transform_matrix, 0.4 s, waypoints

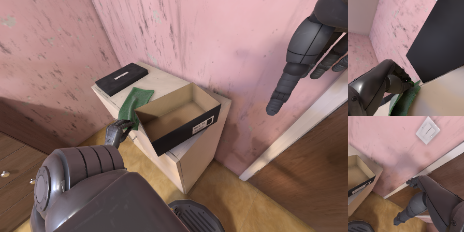R 364 52 344, 0 0 -100, 100 0 0, 96, tips 15 -12 123, 21 106 124, 4 106 125, -13 107 122, -28 104 102. L 214 488 30, 86 34 -37, -35 -14 -93, 0, tips 15 -37 126, 22 -51 126, 4 -49 126, -12 -47 122, -28 -49 109. Camera 128 58 485, 42 50 -76, 68 -72 -11
right matrix: -0.001 1.000 0.000 0.364 1.000 0.001 -0.001 0.052 -0.001 0.000 -1.000 0.344; gripper: 0.096; thumb: 0.015 -0.012 0.123; index: 0.021 0.106 0.124; middle: 0.004 0.106 0.125; ring: -0.013 0.107 0.122; little: -0.028 0.104 0.102
left matrix: 0.370 -0.347 0.862 0.214 -0.929 -0.136 0.344 0.488 -0.002 -0.928 -0.373 0.030; gripper: 0.000; thumb: 0.015 -0.037 0.126; index: 0.022 -0.051 0.126; middle: 0.004 -0.049 0.126; ring: -0.012 -0.047 0.122; little: -0.028 -0.049 0.109

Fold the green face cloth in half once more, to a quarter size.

right matrix: -0.001 1.000 -0.001 0.364 1.000 0.001 0.000 0.052 0.000 -0.001 -1.000 0.344
left matrix: 0.369 -0.347 0.862 0.215 -0.930 -0.136 0.342 0.489 -0.001 -0.928 -0.373 0.020; thumb: 0.016 -0.054 0.120; index: 0.020 -0.042 0.122; middle: 0.004 -0.043 0.123; little: -0.028 -0.050 0.109
